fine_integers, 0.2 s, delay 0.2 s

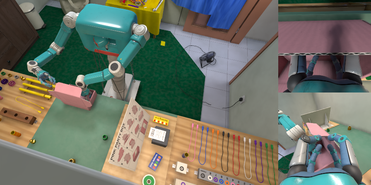R 509 -276 244, 42 90 -8, 47 -29 -83, 26, tips 0 -20 123, 20 0 123, 0 20 123, -20 0 123. L 472 -89 21, 22 -1 -97, -66 73 -16, 52, tips 0 33 123, 33 0 123, 0 -33 123, -33 0 124. Base. Camera 933 481 1253, -45 -11 -88, -25 97 1
50859,-27622,24415,-17049,-1233,-7699,2641,0,-1983,12293,2021,0,12323,0,1998,12342,-1972,0,12313,47244,-8934,2060,-10723,27319,-1393,5243,0,3264,12302,3322,0,12317,0,-3318,12319,-3333,0,12353,0,0,0

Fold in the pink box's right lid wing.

52910,-30673,20936,-18522,555,-4912,1370,0,-1320,12296,1310,0,12336,0,1206,12310,-1320,0,12325,47139,-8804,746,-10710,27205,-1462,5672,0,3672,12488,4329,0,12598,0,-3329,12313,-3344,0,12348,-22,-1,0
